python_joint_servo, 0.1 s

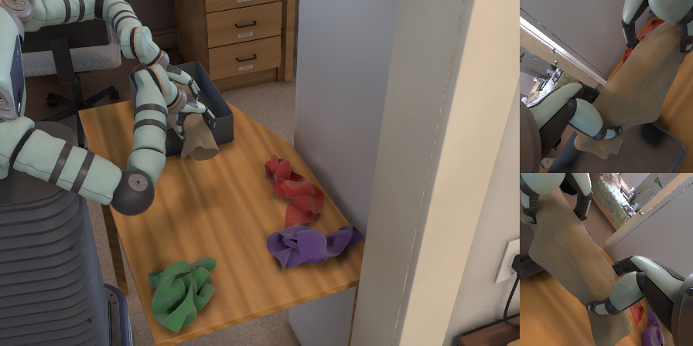R joints 60 29 -51 111 67 -109 91, 480 -8 940, 0 0 -100, 95 32 0, 50, tips 14 8 105, 17 71 105, 3 70 105. L joints 63 56 -60 126 71 -101 107, 464 130 941, 0 0 -100, -100 9 0, 36, tips 12 -16 104, 18 -68 105, 3 -62 105. Torso joints 255. Base. Camera 367 -1332 1877, 16 76 -63, 98 -20 0
right.servo_j([1.045, 0.512, -0.886, 1.938, 1.177, -1.904, 1.588])
right.gripper.move(0.050)
right.move_thumb(0.014, 0.008, 0.105)
right.move_index(0.017, 0.071, 0.105)
right.move_middle(0.003, 0.070, 0.105)
left.servo_j([1.105, 0.975, -1.054, 2.194, 1.242, -1.755, 1.866])
left.gripper.move(0.036)
left.move_thumb(0.012, -0.016, 0.104)
left.move_index(0.018, -0.068, 0.105)
left.move_middle(0.003, -0.062, 0.105)
torso.move(0.255)
base.move(0.000, 0.000, 0.000)

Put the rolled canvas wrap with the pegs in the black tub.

right.servo_j([1.091, 0.421, -0.914, 1.857, 1.157, -1.910, 1.607])
right.gripper.move(0.035)
right.move_thumb(0.014, 0.033, 0.101)
right.move_index(0.018, 0.053, 0.103)
right.move_middle(0.004, 0.062, 0.104)
left.servo_j([1.056, 1.077, -1.015, 2.214, 1.230, -1.663, 1.774])
left.gripper.move(0.021)
left.move_thumb(0.014, -0.038, 0.099)
left.move_index(0.018, -0.052, 0.102)
left.move_middle(0.003, -0.058, 0.104)
